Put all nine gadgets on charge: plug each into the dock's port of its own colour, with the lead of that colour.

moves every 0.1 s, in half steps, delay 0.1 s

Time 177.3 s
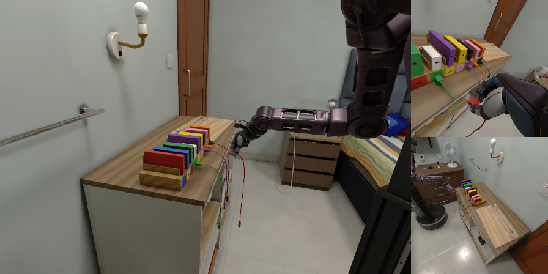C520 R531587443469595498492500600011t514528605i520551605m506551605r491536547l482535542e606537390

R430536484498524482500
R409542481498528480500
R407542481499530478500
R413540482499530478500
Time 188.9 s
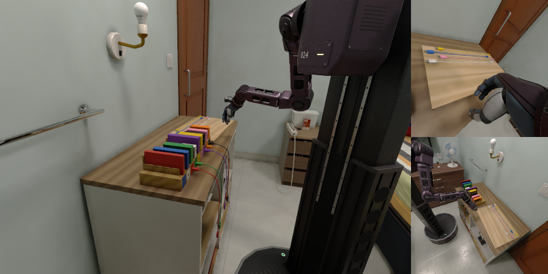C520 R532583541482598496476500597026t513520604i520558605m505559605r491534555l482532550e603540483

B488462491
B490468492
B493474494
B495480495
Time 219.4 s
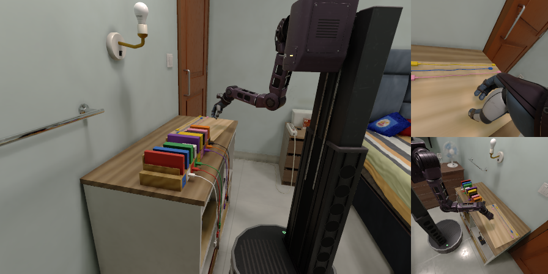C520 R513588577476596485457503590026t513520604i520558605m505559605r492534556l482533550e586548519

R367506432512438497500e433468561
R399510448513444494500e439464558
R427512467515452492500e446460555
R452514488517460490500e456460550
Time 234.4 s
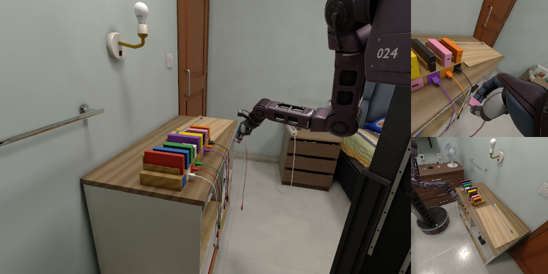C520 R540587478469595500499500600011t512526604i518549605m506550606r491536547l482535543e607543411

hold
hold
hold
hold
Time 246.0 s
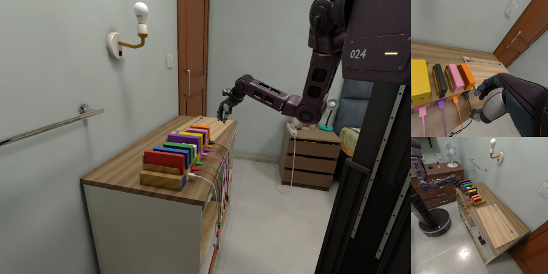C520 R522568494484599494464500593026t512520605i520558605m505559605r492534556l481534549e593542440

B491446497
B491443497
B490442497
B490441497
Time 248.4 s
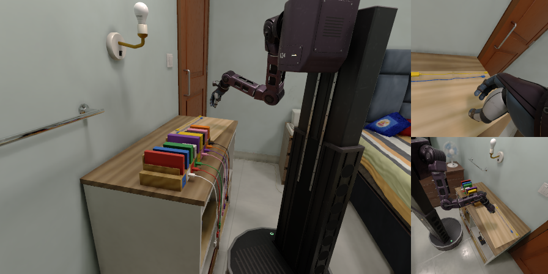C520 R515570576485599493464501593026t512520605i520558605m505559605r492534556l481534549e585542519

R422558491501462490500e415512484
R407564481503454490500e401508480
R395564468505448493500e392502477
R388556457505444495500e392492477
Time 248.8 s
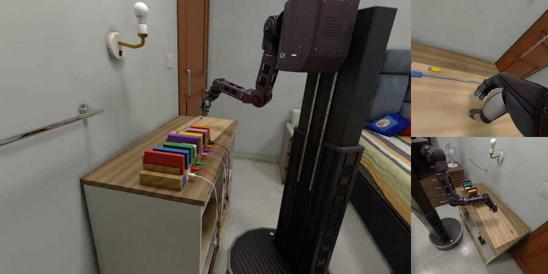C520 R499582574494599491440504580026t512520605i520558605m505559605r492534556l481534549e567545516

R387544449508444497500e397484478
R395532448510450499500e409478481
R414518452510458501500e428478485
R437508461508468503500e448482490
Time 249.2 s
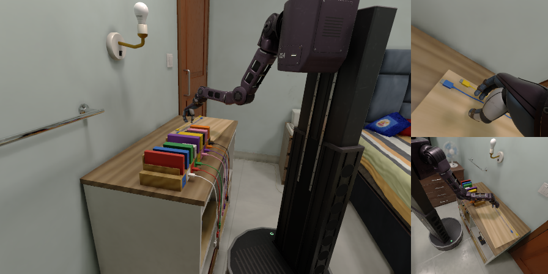C520 R473593563500600495412502547026t512520605i520558605m505559605r492534556l481534549e542541511

R463502474504482502500e469488494
R487500490502494502500
hold
hold
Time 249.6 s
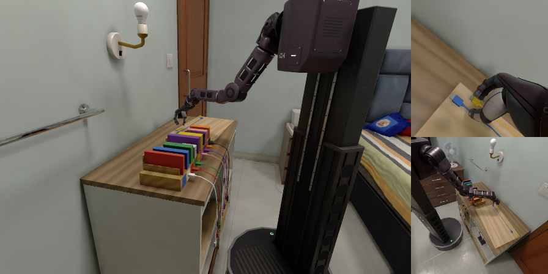C520 R466594559500600498407500537026t512520605i520558605m505559605r492534556l481534549e538539510

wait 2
R502498498
hold
R502498498
R502498498
hold
R502498498
R499504494t501502500l501499501
R491528479496500500500t501501500i500499500m500499500
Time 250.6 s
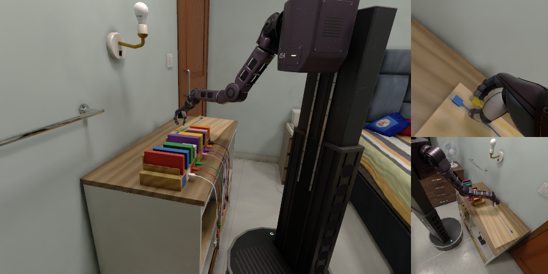C520 R466594559499600498407500537026t512520605i520558605m505559605r492534556l481534549e538540509

R484552466492500501500
R487548473
R497530488
R502514498500500500500
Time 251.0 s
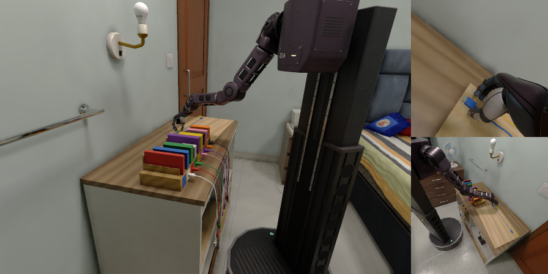C520 R464602554499600495407501537024t513521605i520557605m505558605r492534556l482533550e536538509

R502508498
hold
R500502498
hold
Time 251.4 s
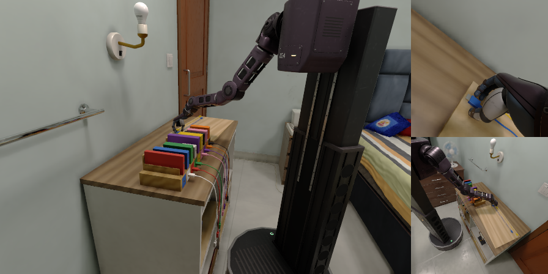C520 R464605554499600495407501537024t513521605i520557605m505558605r492534556l482533550e535538510

hold
Rt500505500i500496501m501496501
R500500500
Rt500505500i500495500m500496500
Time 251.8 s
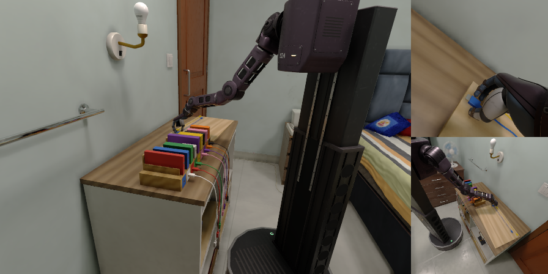C520 R464605554499600495407501537020t513523605i520556606m505556605r492534556l482533550e535537510

Rt500505500i500493500m500494500
Rt500505500i500493500m500494500
Rt500501500i500498500
Rt500503499i499498499m500498499
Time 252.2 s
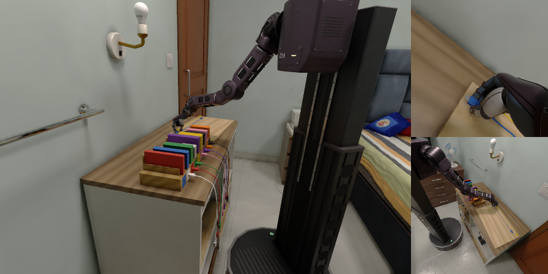C520 R463604555499600495407500537013t513526605i521551607m506553606r492534556l482533550e535537511

Rt500508498i499494498m499496498r500500499
Rt501514496i499491497m499494497r500500497l500500498
Rt502517495i498490497m499492497
Ri498490497l501500498
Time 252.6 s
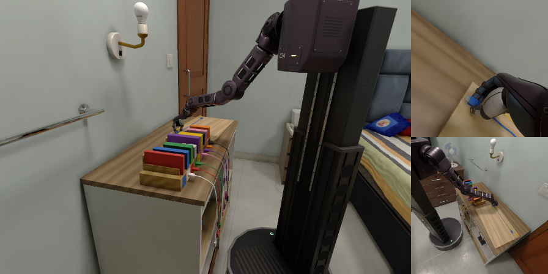C520 R463605554499600495407501537012t512527605i521550606m505552605r492534554l482533549e535537511

Rm500493497r500500498l501501498
Rr500500498
Rr500500498l500500498
hold
Rr500500498l500500498
hold
R504498498t502518493i498489496m499492497r500500498l500501498
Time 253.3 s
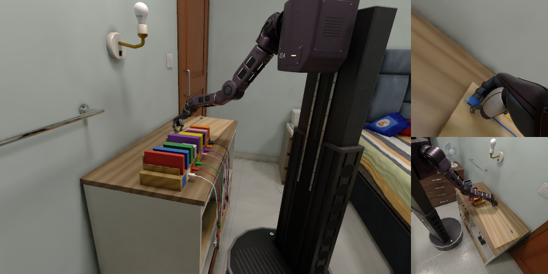C520 R463605554499600495407501537011t512527605i521550606m505552605r492534550l482533545e535537511

R504488498t503522491i497487495m499490496r500501498
R502470502502500502500t503523491
R507442509507504509500l500501499
R514416518512506517500i498486495r500501499
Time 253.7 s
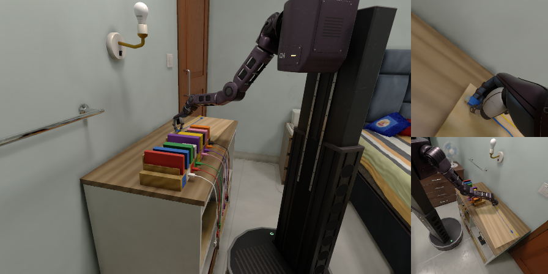C520 R464598555496600497407497538011t512527605i520550606m505551605r492534548l482534544e538540508

R520400532520510528500e539526471
R523390542524514535500
R528390545527516539500
R528390547529516539500
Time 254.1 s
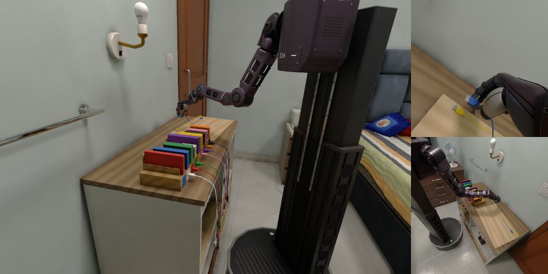C520 R467579563477597512413474543010t512527605i521550606m505551605r492535547l482535543e544544503

R526388549529516541500
R526390549529514541500
R526392551529514539500e519504506
R527394553529516539500
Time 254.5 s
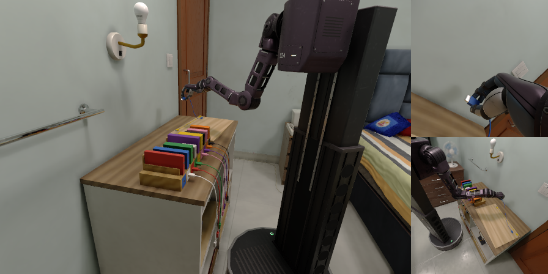C520 R472555574453581535430442542010t512527605i521550606m505551605r492535547l482535543e552547502

R525396557529516539500
R527398559527516537500
R536400560522516534500
R547404557518516530500
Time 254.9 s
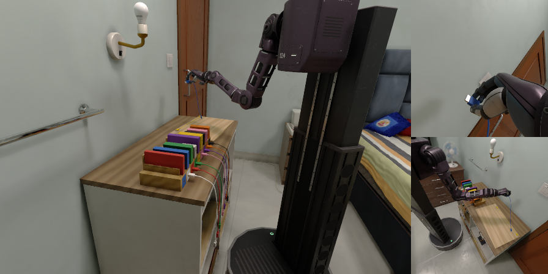C520 R478532588439558555454418535010t512527605i521550606m505551605r492535547l482535543e555546506

R561414551513518527500
R574428543507518525500
R584452530501520522500
R593472519496522519500
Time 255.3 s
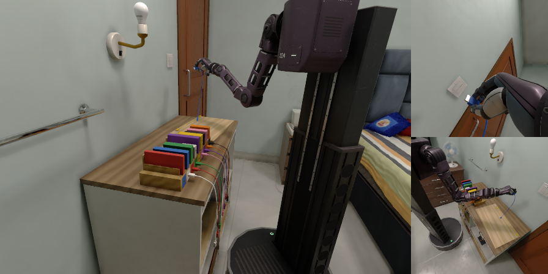C520 R492514599437541567476409533010t512527605i521550606m505551605r492535547l482535543e557545512

R600488512490524513500
R606496509483524512500e479506462
R612500507479524511500
R614500506477524509500
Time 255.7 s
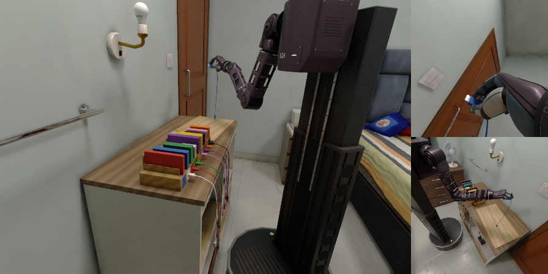C520 R514512602445541573492411545010t512527605i521550606m505551605r492535547l482535543e556547505

R616498506477524507500
R618498506477524507500
R611498505477524509500
R605498505477524509500e489490526
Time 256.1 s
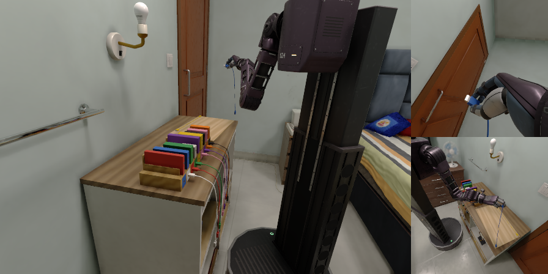C520 R543512604456552573509421561010t512527605i521550606m505551605r492535547l482535543e554547505

R597498504475524509500e488488534
R587498504475524507500e491486539
R573502503477522507500e488484538
R559510503477522509500
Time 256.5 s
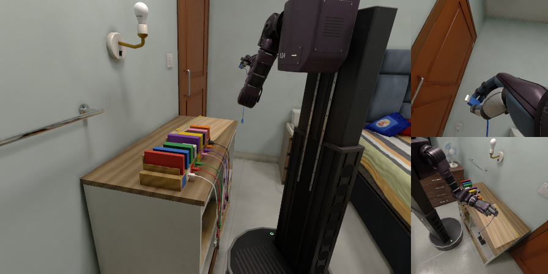C520 R561512606464561570523432570010t512527605i521550606m505551605r492535547l482535543e553545510

R540534501477520507500t504523491i496486494r499501499
R522560497476518505500
R507588489476514503500
R497606478474508501500
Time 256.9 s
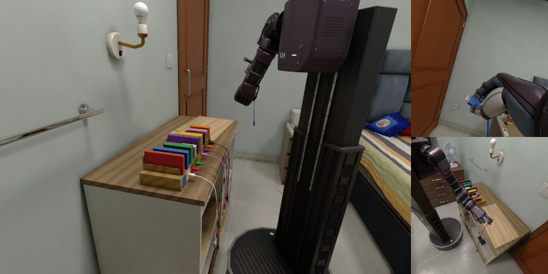C520 R569525605470573562537449578010t513527605i519550606m505551605r491536547l482535543e548543511

R490614469474504501500
R489614461474500499500
R488614455473496497500
R488610455473492497500e505510455
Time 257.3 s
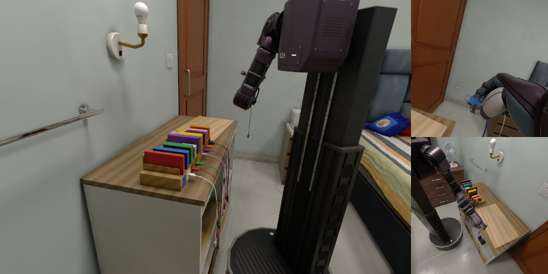C520 R567548598471582549538463585010t513527605i519550606m505551605r491536547l482535543e547545502

R488610455473490497500e509508461
R488610455473488497500e516508466
R489606457471488497500
R491598463471488497500
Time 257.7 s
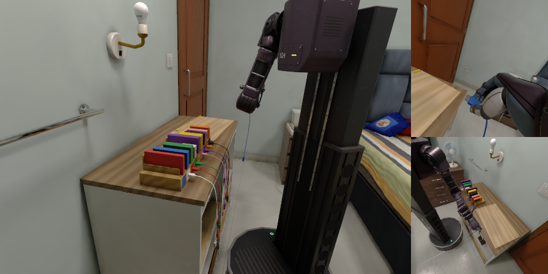C520 R564572588469591529530480593010t513527605i519550606m505551605r491536547l482535543e549547492

R493572473471488495500
R496542482473488495500
R499518492484492498500
Rt502523491i499486495m500492497
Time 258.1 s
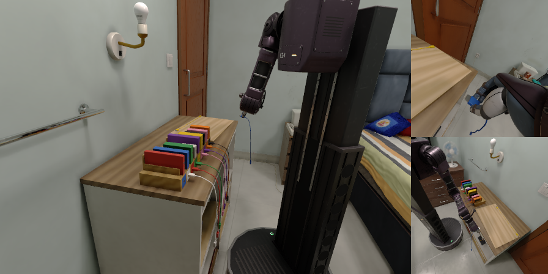C520 R563586583470595508522499598010t513527605i519550606m505551605r491536547l482535543e553548492

R498498496498500500500
hold
R500498498
Rm500490495
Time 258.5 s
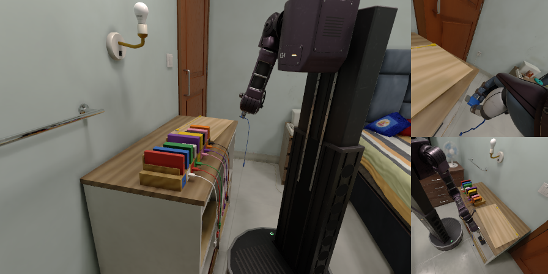C520 R563586583470595506522500598010t512527605i520550606m505551606r491536547l482535543e553548493

hold
hold
R498500498
hold
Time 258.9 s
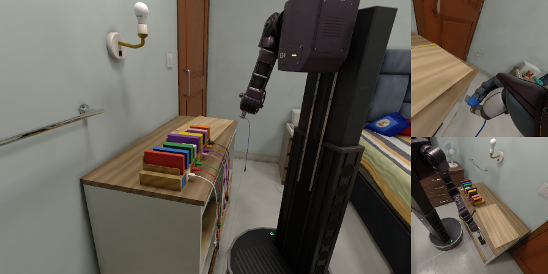C520 R563586583470595506522500598010t512527605i520549606m506551606r491536547l482535543e553548493

hold
hold
hold
hold
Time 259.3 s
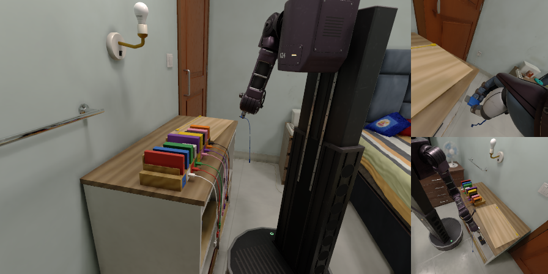C520 R563587583470595506522500598010t512527605i520549606m506551606r491536547l482535543e553548493

Rt505523491 B500501500
B502505502
R500498498 B504512505
B507520507
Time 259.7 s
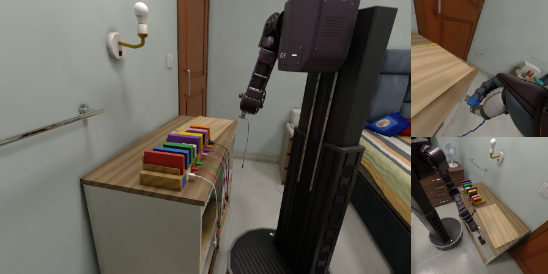C520 R562587582470595506521501598010t513527605i521550606m506551606r491536547l482535543e553548492

B510529510
B512536513
B514543516
B516549518
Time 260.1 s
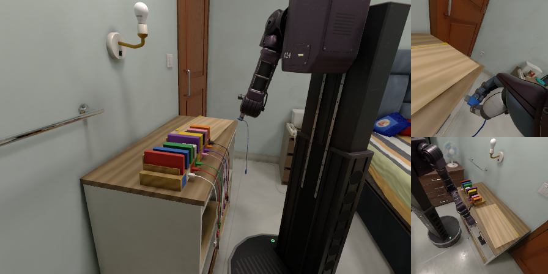C520 R557586566470595505518500598010t513527605i521550606m506551606r491536547l482535543e551548478

B518554520
B519559521
B520562522
B521564523
